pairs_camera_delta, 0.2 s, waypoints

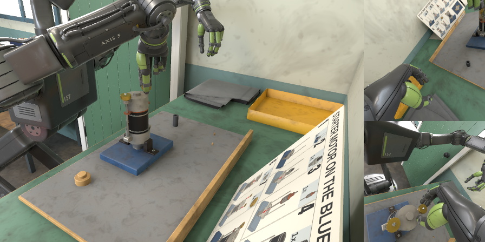R -94 -94 660, -6 89 45, -16 -46 88, 30, tips 15 24 125, 24 69 125, 6 70 125, -10 40 66, -22 39 59. L 91 -259 929, -5 89 46, -56 -41 72, 33, tips 15 -23 125, 24 -70 125, 6 -71 125, -10 -40 66, -22 -39 59. Base. Camera 427, 5 -89 -46

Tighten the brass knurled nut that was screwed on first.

R: position x=-2 y=+0 z=-1 grip=-1 thumb thumb_x=+0 thumb_y=+0 thumb_z=-1 index index_x=+0 index_y=+1 index_z=+0 middle middle_x=+0 middle_y=+0 middle_z=+0 ring ring_x=+0 ring_y=+0 ring_z=+0 little little_x=+0 little_y=+0 little_z=+0 | L: position x=-2 y=-1 z=-1 rotation rx=+0.0 ry=+0.0 rz=-0.1 grip=-1 thumb thumb_x=+0 thumb_y=+0 thumb_z=+0 index index_x=+0 index_y=+0 index_z=+0 middle middle_x=+0 middle_y=+0 middle_z=+0 ring ring_x=+0 ring_y=-1 ring_z=-1 little little_x=+0 little_y=+0 little_z=-1 | base forward=+0 left=+0 turn_left=+0.0
